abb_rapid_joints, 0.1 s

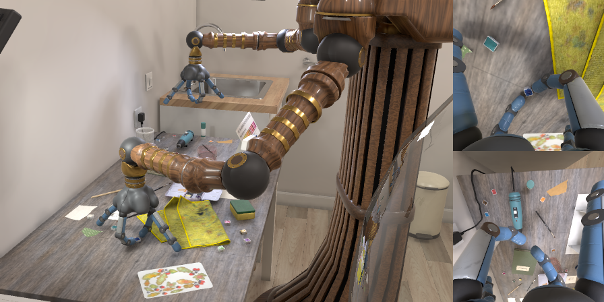R joints 87 81 -91 96 81 -90 -115, 561 -660 214, 0 0 -100, -55 84 0, 21, tips 0 -20 163, 144 0 160, 0 20 163, -146 0 157. L joints 57 59 -99 99 58 -87 109, 641 265 7, 0 0 -100, -45 -89 0, 28, tips 0 24 163, 146 0 157, 0 -24 163, -146 0 158. Torso joints 345. Base. Camera 342 1567 749, 3 -95 -33, -100 -4 3
T_ROB_R: MoveAbsJ [87.2,81.5,-90.9,95.8,81.4,-90.0,-114.5], vmax, fine, tool0;
T_ROB_R: g_MoveTo 20.5;
T_ROB_R: Set_thumb [0.0,-20.2,162.6];
T_ROB_R: Set_index [143.5,0.0,159.8];
T_ROB_R: Set_middle [-0.1,19.9,162.8];
T_ROB_R: Set_ring [-145.9,0.0,157.5];
T_ROB_L: MoveAbsJ [56.5,58.9,-99.0,98.6,57.9,-86.5,108.5], vmax, fine, tool0;
T_ROB_L: g_MoveTo 27.9;
T_ROB_L: Set_thumb [0.0,23.7,162.7];
T_ROB_L: Set_index [145.6,0.0,157.1];
T_ROB_L: Set_middle [0.1,-23.8,163.3];
T_ROB_L: Set_ring [-145.8,0.1,157.7];
Set_torso [345.4];
Set_base [0.0,0.0,0.0];

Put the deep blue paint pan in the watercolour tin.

T_ROB_R: Set_thumb [0.0,-19.9,161.9];
T_ROB_R: Set_index [147.4,0.0,155.9];
T_ROB_R: Set_middle [-0.1,19.8,162.4];
T_ROB_R: Set_ring [-146.4,0.0,157.5];
T_ROB_L: g_MoveTo 17.9;
T_ROB_L: Set_thumb [0.0,18.7,162.8];
T_ROB_L: Set_index [145.9,0.0,157.1];
T_ROB_L: Set_middle [0.1,-17.8,163.2];
T_ROB_L: Set_ring [-146.1,0.1,158.0];
Set_base [0.0,-0.1,0.0];
